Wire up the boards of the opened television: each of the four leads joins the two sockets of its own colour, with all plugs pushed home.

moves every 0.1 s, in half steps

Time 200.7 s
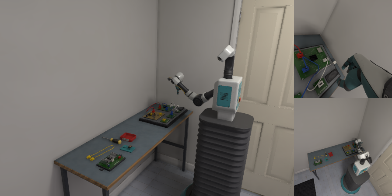C518 R584663790507600499511500599020t515523624i515571625m506543574r490541566l478539559e623659719

hold
hold
hold
hold
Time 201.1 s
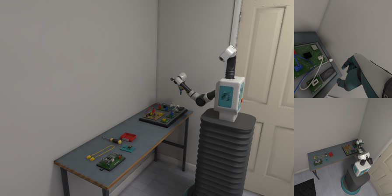C518 R588664791507600499513500599020t515523624i515571625m506543574r490541566l478539559e627659718

hold
hold
hold
hold
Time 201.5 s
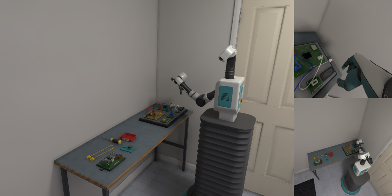C518 R589663791507600499513500599020t515523624i515571625m506543574r490541566l478539559e628660718

hold
hold
R500498500500498500500
R500504508501490496500
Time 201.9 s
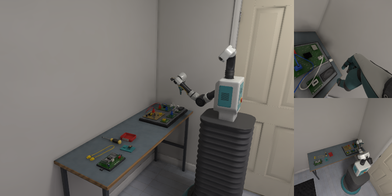C518 R589663791507600499513500599020t515523624i515571625m506543574r490541566l478539559e628659718

R500514518502480491500
R496524530503472487500
R494530536505466485500
R494530538506464482500
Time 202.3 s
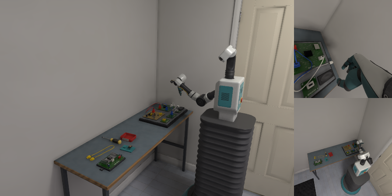C518 R588668797516599502495498600020t515523624i515571625m506543574r490541566l478539559e629659720

R496530538507462484500
R496532536507462484500
R496534536507462484500
R496536536507464484500
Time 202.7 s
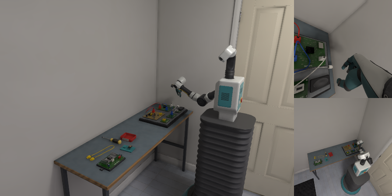C518 R587674804524596510472497596020t515523624i515571625m506543574r490541566l478539559e632660721

R496536536507464486500
R495536532507464486500
R497538531507462486500
R498540529507462486500
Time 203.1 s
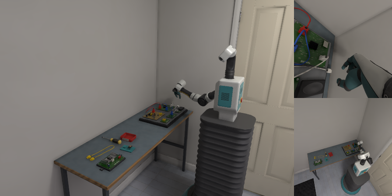C518 R586684814531592523445498583020t515523624i515571625m506543574r490541566l478539559e634660723

R500542527509464486500
R499544523509464486500
R498548519509464486500
R499548513508472488500
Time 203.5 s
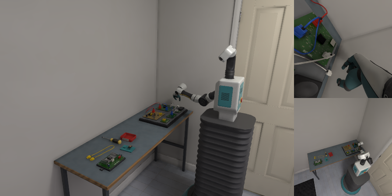C518 R586693820533587536425501567020t515523624i515571625m506543574r490541566l478539559e636660723

R499546504504478491500
R500528500
R502508498502496500500
hold
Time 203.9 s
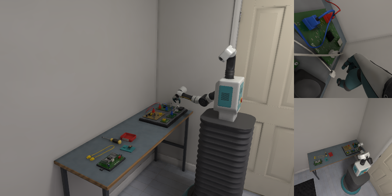C518 R586700821533585541419503559020t515523624i515571625m506543574r490541566l478539559e636661723

hold
hold
R500514500494506499500t500503500i500498500
R498532502487510499500t501508499i501494499m500500498r500500499l501500499
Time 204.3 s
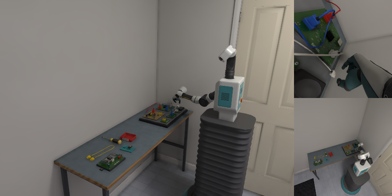C518 R586701821534585540420503560019t515523624i515571625m506543574r490541566l478539559e635660723

R498542502489510498500t500503500i500499500m500500499r499500500l501500500
R502538498494506499500t500498500m500500501
R503528495m500500501r500500501
R503514497i500501501
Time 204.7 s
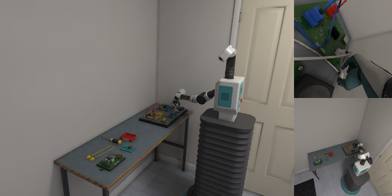C518 R586709821536587533423508563016t515526624i515569625m506543574r490540565l479539559e631656724

R502506498500500500500
R501500496
hold
Rt501505501i500494500
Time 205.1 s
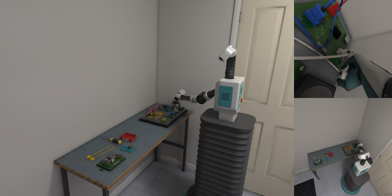C518 R586711821536587533423508563018t515523624i515570626m506543574r490540566l479539559e630655725

hold
Ri500493499
Rt501507499i501492499
R502498498t501507499
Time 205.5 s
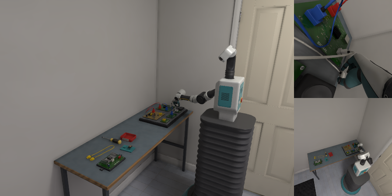C518 R586711821536587533423508563010t514528625i515563625m506543574r490540566l479539559e630655725

Rt501506499
Ri500496499
Rt501511496i501489496m500500497r500500498l500500498
Rt502512496i502488496r500500497
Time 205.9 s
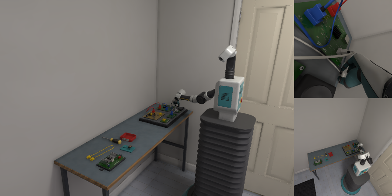C518 R586711821536587533423508563007t515531624i515562625m506543574r490540566l479539559e630655725

Rt501509497i501490497m500500497l501500497
Rm500500497r500500497
Rm500500497r500500497l501500497
Rt501509498m500500497
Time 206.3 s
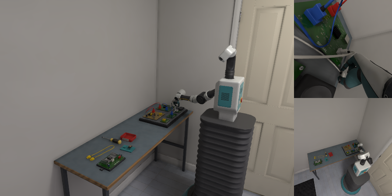C518 R586711821536587533423508563007t515531624i515561625m507544569r490540561l479539555e630655725

Rm500500497r500500497l500500498
R501486496500504502500t501513496i502487495m500500497l500500498
R503466495503510505500t501515496i502486495m500500497r500501497l500500498
R505452495505516511500i503485495m500500497l500501498
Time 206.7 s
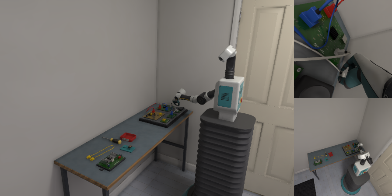C518 R586708821535588533426505567007t514531624i516561625m507544565r491541558l479539553e631657724

R506450490506524517500r499501498
R507456486509530523500m500501498
R510460481510534524500t502515496r499501499l500501499
R512464479510534524500t503517495i502484494
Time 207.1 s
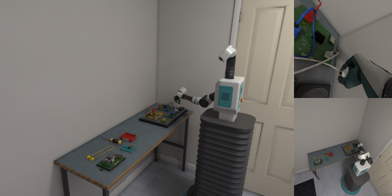C518 R588700819528591531442490581007t514531624i517561625m507545563r490542557l479541551e637663722

R513468476508532525500t503515496i502485495r500501499l500501499
R514472470508530525500t503516495i502483494r500501499
R515474468508530525500t502515496i501485495
R512478464508530527500t502516495i501483494
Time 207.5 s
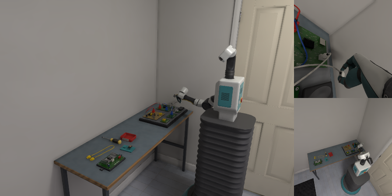C518 R590695813518593531463477590007t514531624i516561625m507545563r490542556l478542551e643669718

R512482462506528527500t503515496i502485495r500501500
R509484459507526529500t503516495i503483494
R505482460507526529500t503515496i503485495
R501486459507524531500t502516495i502483494
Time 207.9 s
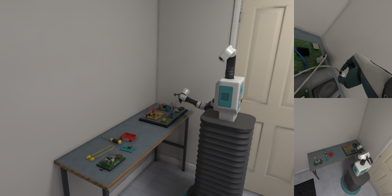C518 R591692806504594533487467594007t515531624i516561625m507545563r490543556l478542551e648674712

R498486457506524534500t502515495i502485494
R498490457506524534500
R495488460504522534500
R493492459504520534500
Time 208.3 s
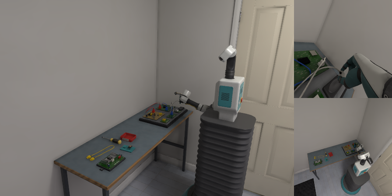C518 R590690798487592537510464593007t515531624i516561625m507545563r490543556l478542551e650679706

R491494459504520534500
R491498459502518536500
R489500461502518536500
R489506461502518536500
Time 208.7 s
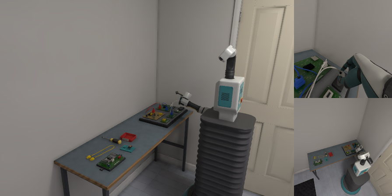C518 R587690790470586542531467589007t515531624i516561625m507545563r490543556l478542551e652682698

R488510464500518537500
R486516466498516537500
R487518468498516537500
R487524472497514533500
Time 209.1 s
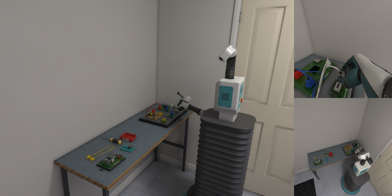C518 R584694784454576546548479585007t515531624i516561625m507545563r490543556l478542551e653685691

R486526474498510527500
R490522482498506517500
hold
hold
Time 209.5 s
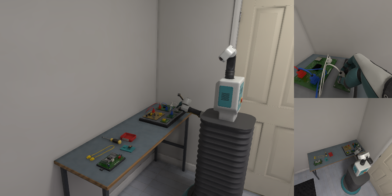C518 R582698781448572546554485583007t515531624i516561625m507545563r490543556l478542551e653686687

hold
R500496498
hold
R497500503t501513496i502487496
R492508512502502500500t501511497i502489497
R489512515
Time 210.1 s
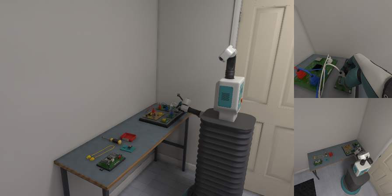C518 R581699783448571547554485583007t515531624i516561625m507545563r490543556l478542551e652686688

R490512509t501509498i501490497
R490506502i501490497
R491502498
R494500493t501509498i501491497
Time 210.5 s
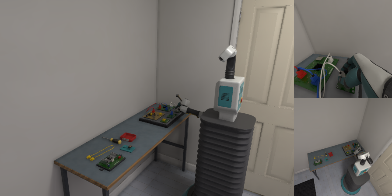C518 R579701784448571547554485583007t514531624i515561625m507545563r490543556l478542551e650685689

R493502489t501508498
R497502488499500504500
R503500493497500515500
R510500498497498521500t502510498i502489497
